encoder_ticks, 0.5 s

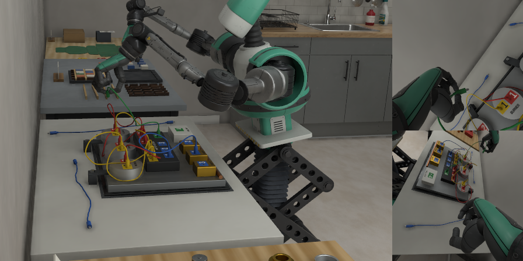R joints 89 83 -50 101 117 -103 -40, 404 -373 262, -14 -15 -98, 36 92 -19, 11, tips 17 28 106, 17 66 107, 6 44 74, -10 40 66, -21 39 60. L joints 101 40 -69 102 62 -88 37, 579 116 244, 8 17 -98, -96 29 -2, 1, tips 17 -36 106, 19 -57 108, 7 -45 63, -10 -43 56, -22 -42 51. Torso joints 194. Base. Camera 763 1915 680, -24 -93 -29, -97 24 4
3063,2989,1479,3193,3377,880,1588,11,17,28,106,17,66,107,6,44,74,-10,40,66,-21,39,60,3197,2505,1260,3213,2750,1049,2471,1,17,-36,106,19,-57,108,7,-45,63,-10,-43,56,-22,-42,51,194,0,0,2048

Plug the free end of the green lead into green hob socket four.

3064,2989,1479,3193,3377,879,1588,11,17,28,106,17,66,108,6,44,74,-10,40,66,-21,39,59,3164,2584,1325,3425,2893,1171,2093,0,19,-44,102,20,-49,103,7,-46,63,-10,-43,56,-21,-42,51,194,0,0,2048
